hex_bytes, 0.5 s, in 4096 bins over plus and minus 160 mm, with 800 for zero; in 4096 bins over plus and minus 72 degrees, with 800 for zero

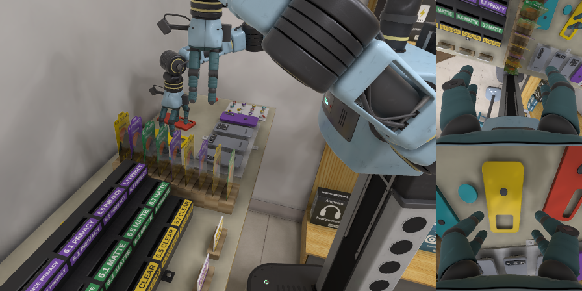R -119 510 927, 1 100 0, 36 0 93, 81, tips 19 -48 131, 19 49 131, -19 49 131, -19 -48 131. L -16 231 607, 0 100 0, -1 0 100, 112, tips 19 66 131, 19 -66 131, -19 -66 131, -19 66 131. Base. Camera 568, 4 53 85, 100 -7 0

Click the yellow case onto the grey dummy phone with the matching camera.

8187DC88D8008008004678008008008008008008008008008008008007FD7FE7FE800800800000800800800800800800800800800800800800800800800
